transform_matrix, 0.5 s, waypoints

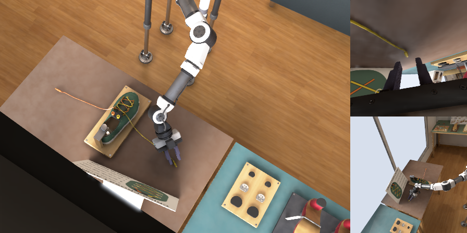R 889 407 36, 39 62 -68, -84 54 0, 30. Base. Camera 1322 504 1699, -34 -10 -93, -48 87 8
matrix: -0.372 -0.841 0.392 0.889 -0.573 0.540 0.616 0.407 -0.730 0.005 -0.683 0.036; gripper: 0.030
base: 0.000 0.000 0.000

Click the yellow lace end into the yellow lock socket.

matrix: -0.372 -0.841 0.392 0.890 -0.574 0.541 0.615 0.407 -0.729 0.003 -0.684 0.025; gripper: 0.016
